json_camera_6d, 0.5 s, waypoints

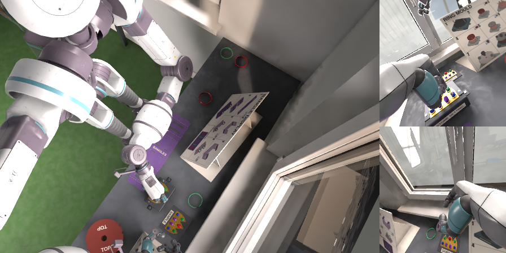R -74 393 1047, 38 -38 84, 85 51 -15, 12, tips 24 35 133, 26 81 135, 9 54 93. L -141 321 1311, 13 57 81, -64 -58 50, 0, tips 30 -55 100, 26 -58 153, 9 -54 93. Camera 1420, -1 -28 -96
{"right": {"position": [-0.074, 0.393, 1.047], "rotation": [0.370, -0.773, -0.515, 0.848, 0.508, -0.153], "gripper": 0.012, "thumb": [0.024, 0.035, 0.133], "index": [0.026, 0.081, 0.135], "middle": [0.009, 0.054, 0.093]}, "left": {"position": [-0.141, 0.321, 1.311], "rotation": [-0.755, 0.586, -0.295, -0.644, -0.575, 0.505], "gripper": 0.000, "thumb": [0.030, -0.055, 0.100], "index": [0.026, -0.058, 0.153], "middle": [0.009, -0.054, 0.093]}}

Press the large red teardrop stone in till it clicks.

{"right": {"position": [-0.074, 0.392, 1.047], "rotation": [0.369, -0.773, -0.516, 0.848, 0.507, -0.153], "gripper": 0.012, "thumb": [0.024, 0.036, 0.133], "index": [0.026, 0.081, 0.136], "middle": [0.009, 0.054, 0.093]}, "left": {"position": [-0.121, 0.302, 1.322], "rotation": [-0.754, 0.588, -0.292, -0.644, -0.576, 0.504], "gripper": 0.000, "thumb": [0.030, -0.055, 0.099], "index": [0.026, -0.059, 0.153], "middle": [0.009, -0.054, 0.093]}}
